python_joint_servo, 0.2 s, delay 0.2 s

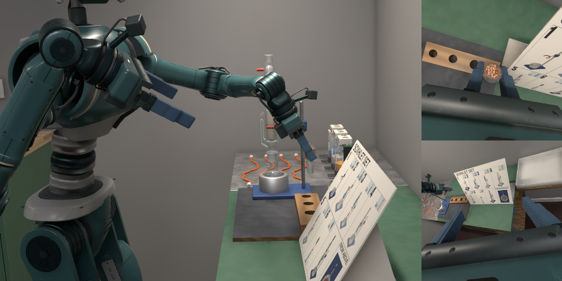R joints -14 53 64 125 -76 91 1, 339 -400 447, 70 48 -53, 40 -88 -27, 110. L joints 66 41 -73 101 -134 82 66, 556 191 218, 47 7 -88, 14 -99 0, 29. Torso joints 487. Base. Camera 546 -1320 580, -16 97 -20, 99 15 -6
right.servo_j([-0.244, 0.931, 1.115, 2.185, -1.333, 1.594, 0.011])
right.gripper.move(0.110)
left.servo_j([1.145, 0.712, -1.271, 1.761, -2.330, 1.430, 1.148])
left.gripper.move(0.029)
torso.move(0.487)
base.move(0.000, 0.000, 0.000)

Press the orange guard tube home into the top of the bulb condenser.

left.servo_j([1.283, 0.811, -1.156, 1.852, -2.150, 1.589, 1.066])
left.gripper.move(0.000)
